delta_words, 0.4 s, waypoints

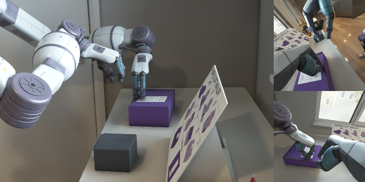R -95 356 1452, 25 91 33, 92 -11 -39, 4, tips 22 41 153, 24 75 155, 9 54 93. L -11 444 1514, -6 100 -4, -1 4 100, 0, tips 21 -56 152, 31 -66 154, 6 -61 153. Base. Camera 543, -1 27 96, 100 4 0

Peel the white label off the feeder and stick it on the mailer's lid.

R left 3 up 4 near 9 open 5t499495500i499505500m500500500 L left 1 up 12 away 1 tipaway 0t502497497i500501498m501493500 B500500500
